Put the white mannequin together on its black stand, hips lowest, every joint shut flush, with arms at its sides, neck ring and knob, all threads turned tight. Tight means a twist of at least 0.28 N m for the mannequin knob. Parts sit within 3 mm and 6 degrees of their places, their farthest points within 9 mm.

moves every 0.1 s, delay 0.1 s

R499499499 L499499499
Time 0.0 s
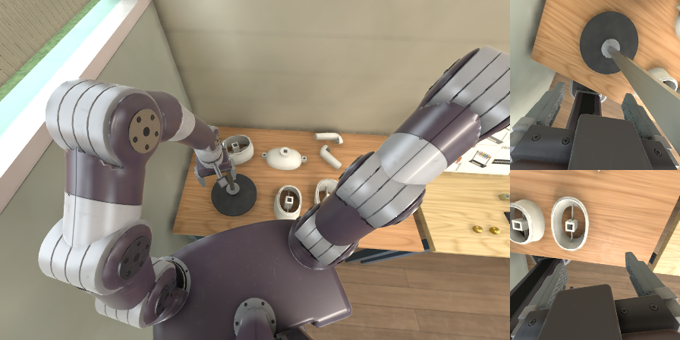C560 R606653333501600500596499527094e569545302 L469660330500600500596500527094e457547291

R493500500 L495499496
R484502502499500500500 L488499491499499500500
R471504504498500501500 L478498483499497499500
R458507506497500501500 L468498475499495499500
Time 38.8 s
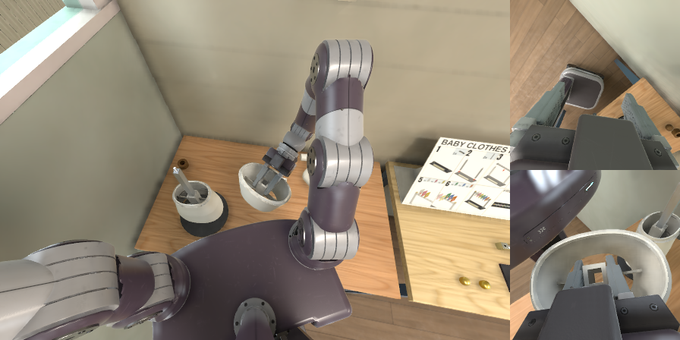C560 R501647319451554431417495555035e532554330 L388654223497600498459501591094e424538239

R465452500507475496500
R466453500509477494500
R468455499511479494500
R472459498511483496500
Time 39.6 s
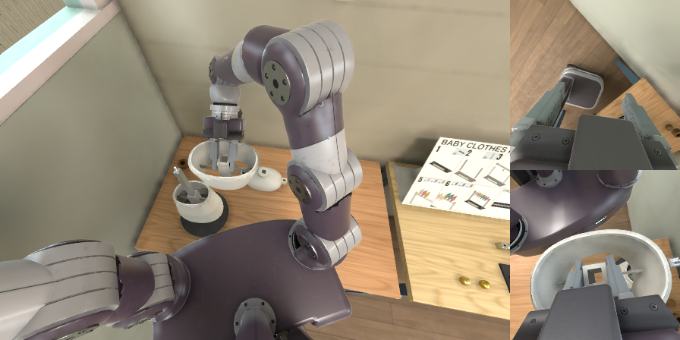C560 R479618318494574433400501509035e516541308 L388654223497600498459500591094e424538239

hold
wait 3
R502499500
hold
R502500499
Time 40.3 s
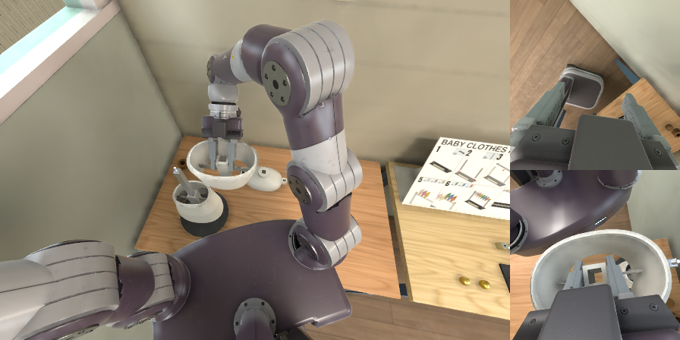C560 R479618318494574433400500509035e516541308 L388654223497600498459500591094e424538239

hold
hold
hold
R495492501
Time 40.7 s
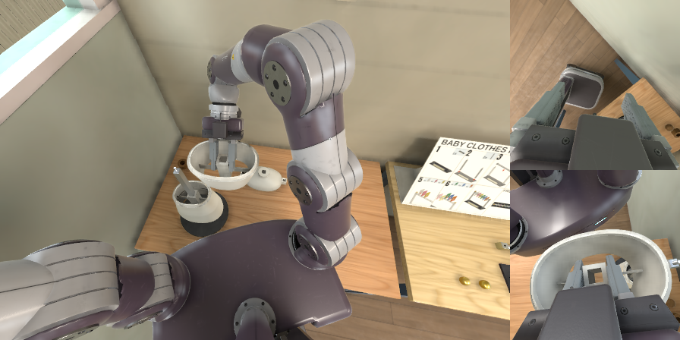C560 R479618318494574433400500509035e516541308 L388654223497600498459500591094e424538239

R488486501
R479479501
R470476502500499501500
R464482503
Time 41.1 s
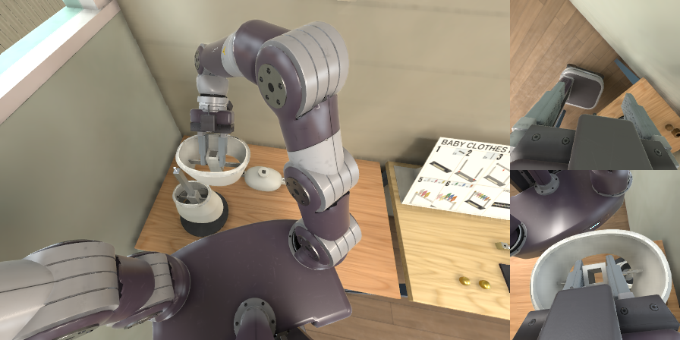C560 R468609319495575434400500508035e512542307 L388654223497600498459500591094e424538239

R460491503
R459497503500501501500
R459501502
R464504502
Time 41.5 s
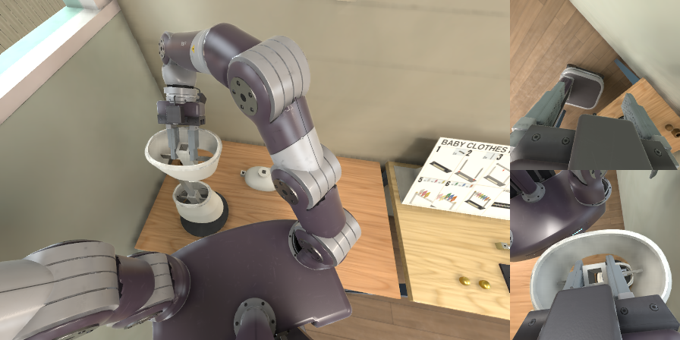C560 R450608320495575434400500508035e502549311 L388654223497600498459500591094e424538239

R471507502
R482510501
R491513500
R497514500
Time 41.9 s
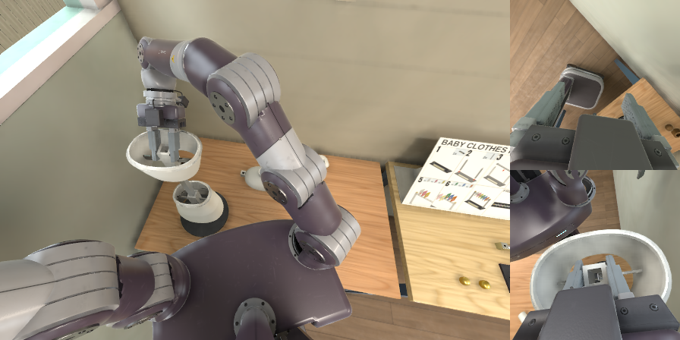C560 R443612320494574433400499508035e496555314 L388654223497600498459500591094e424538239

R500515500
R501516500
R502518499
R502526499
